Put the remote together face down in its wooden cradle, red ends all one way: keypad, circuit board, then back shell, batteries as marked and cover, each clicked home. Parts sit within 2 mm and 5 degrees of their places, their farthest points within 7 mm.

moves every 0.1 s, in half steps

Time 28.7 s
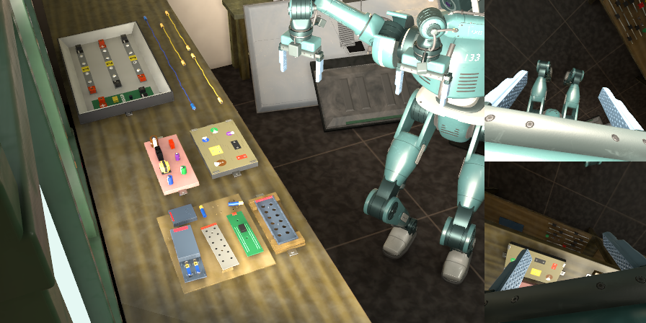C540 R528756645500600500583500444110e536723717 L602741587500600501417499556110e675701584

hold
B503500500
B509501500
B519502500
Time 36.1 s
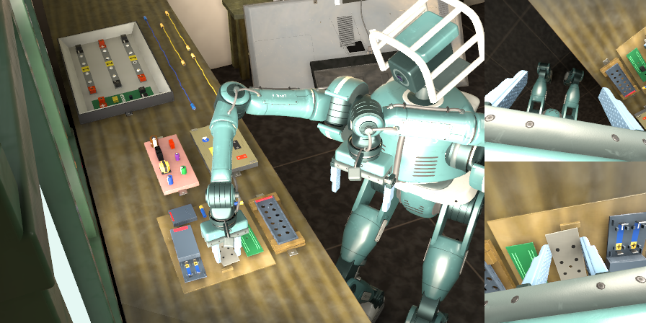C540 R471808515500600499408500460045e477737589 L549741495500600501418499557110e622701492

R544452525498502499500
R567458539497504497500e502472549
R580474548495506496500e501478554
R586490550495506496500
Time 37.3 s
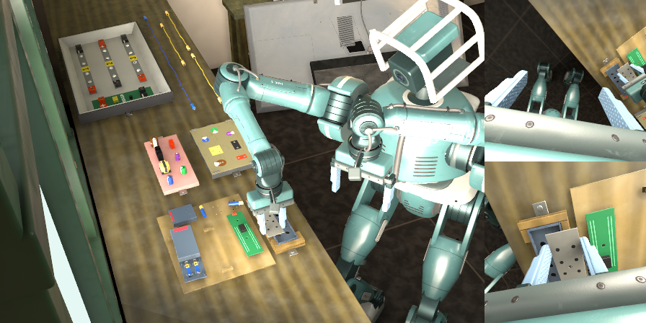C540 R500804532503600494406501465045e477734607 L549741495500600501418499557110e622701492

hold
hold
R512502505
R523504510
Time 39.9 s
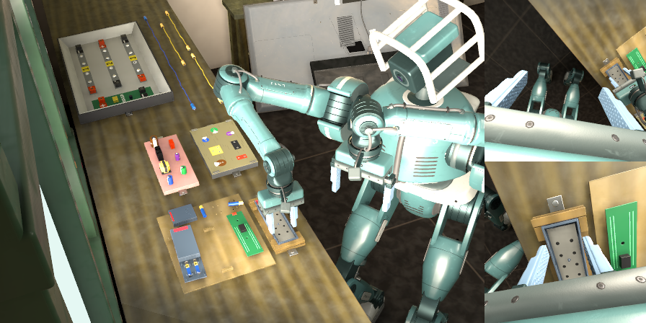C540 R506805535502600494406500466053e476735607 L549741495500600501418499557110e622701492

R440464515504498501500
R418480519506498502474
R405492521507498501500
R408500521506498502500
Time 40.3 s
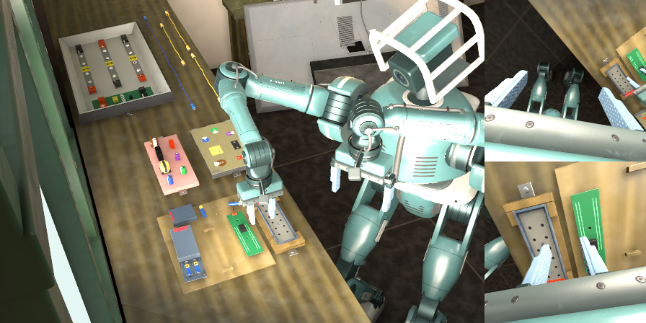C540 R491800539501600497406500465040e476738615 L549741495500600501418499557110e622701492

R428512517506498502500e500508516
R453520512
R478520505502498501500
R493518502
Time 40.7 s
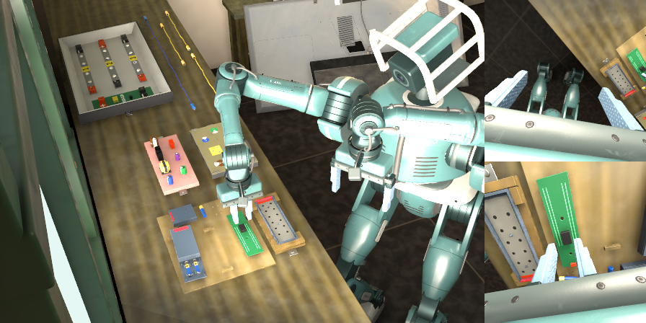C540 R480803541501600500407500463027e476740617 L549741495500600501418499557110e622701492

R500512500
hold
hold
hold
R500510500
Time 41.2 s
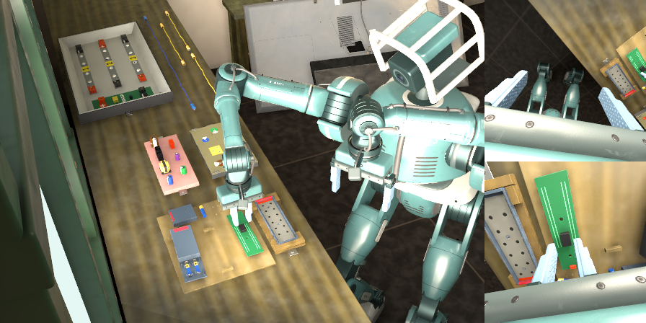C540 R480804541500600500407500463027e476740617 L549741495500600501418499557110e622701492

R498520499
R499526502
R499526502
R500522500e496516499
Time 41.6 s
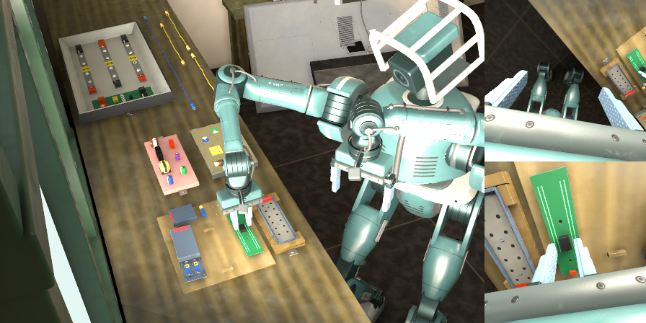C540 R480809541500600500407500463027e475741616 L549741495500600501418499557110e622701492

R500514500e497514497
R500508500e498508499
Re500502497
hold
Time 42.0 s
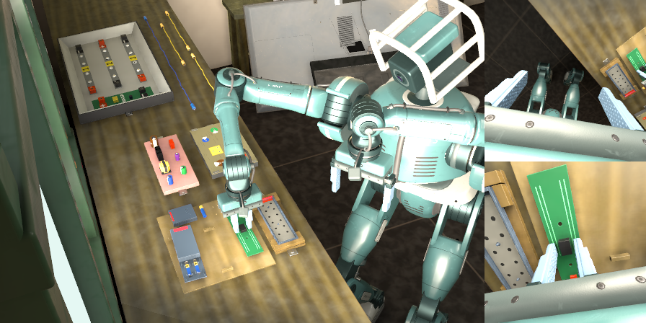C540 R480811541500600500407500463027e475743616 L549741495500600501418499557110e622701492

R500500500
R500500500502500501484
hold
hold
hold
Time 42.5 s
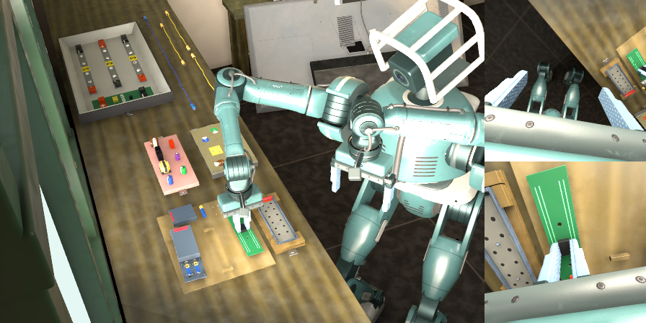C540 R480811541500600501407500463015e475743616 L549741495500600501418499557110e622701492

hold
hold
R500500500498500499495
R500500500498500499504
hold
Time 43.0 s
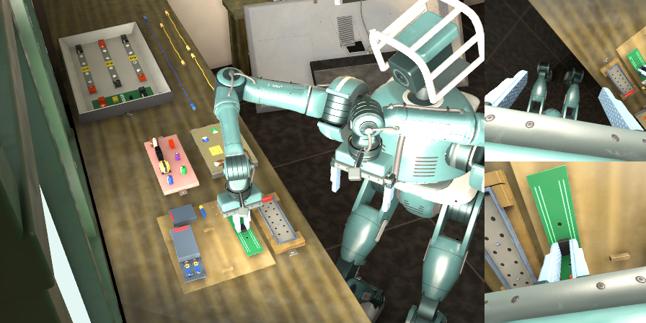C540 R480811541500600500407500463015e475743616 L549741495500600501418499557110e622701492

hold
R500490500
R502476501
R510462506
R524456512502502501500
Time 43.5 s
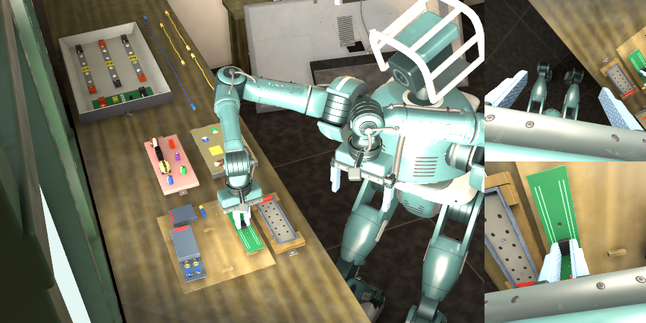C540 R480807542500600500407500463015e475743617 L549741495500600501418499557110e622701492

R547458522
R566466530500502500500
R575484535
R572502536
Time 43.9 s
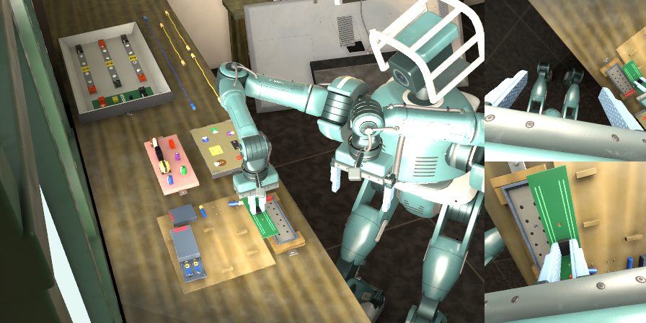C540 R493800548499600500407499464015e476742622 L549741495500600501418499557110e622701492

R557520528501502498500
R537528518
R518530510
R506524502
